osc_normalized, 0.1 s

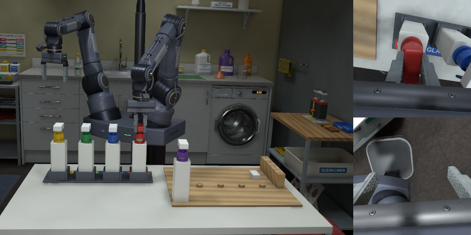R 307 -260 356, 0 0 -100, 0 -100 0, 110. L 429 261 214, 1 0 -100, 58 -82 1, 23. Base. Camera 1867 1034 635, -90 -38 -22, -40 91 5

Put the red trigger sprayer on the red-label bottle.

[0.000, 0.000, 0.000, 0.000, 0.000, 0.000, -1.00, 0.000, 0.000, 0.000, 0.000, 0.000, 0.000, 0.27, 0.000, 0.000, 0.000]
